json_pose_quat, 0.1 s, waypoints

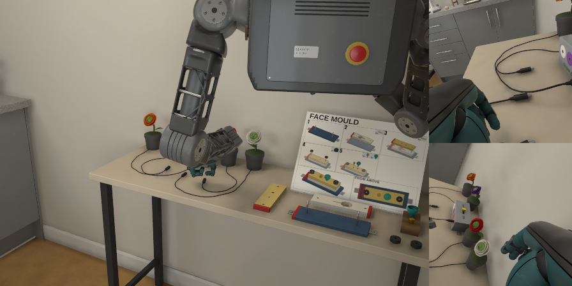R 391 -1 383, 0 0 -100, 81 59 -1, 96, tips 15 -12 123, 21 106 124, 4 106 125, -13 107 122. L 401 328 35, 35 -2 -94, -6 -100 0, 10, tips 18 -29 107, 17 -65 108, 6 -43 74, -10 -40 66. Camera -984 141 661, 94 10 -33, 11 -99 2
{"right": {"position": [0.391, -0.001, 0.383], "rotation": [0.002, -0.453, -0.891, 0.002], "gripper": 0.096, "thumb": [0.015, -0.012, 0.123], "index": [0.021, 0.106, 0.124], "middle": [0.004, 0.106, 0.125], "ring": [-0.013, 0.107, 0.122]}, "left": {"position": [0.401, 0.328, 0.035], "rotation": [0.005, 0.984, -0.027, 0.176], "gripper": 0.010, "thumb": [0.018, -0.029, 0.107], "index": [0.017, -0.065, 0.108], "middle": [0.006, -0.043, 0.074], "ring": [-0.010, -0.040, 0.066]}}

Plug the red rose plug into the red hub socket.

{"right": {"position": [0.392, -0.001, 0.383], "rotation": [0.001, -0.455, -0.890, 0.002]}, "left": {"position": [0.396, 0.325, 0.028], "rotation": [0.006, 0.984, -0.027, 0.175], "thumb": [0.017, -0.028, 0.107], "middle": [0.006, -0.044, 0.074]}}
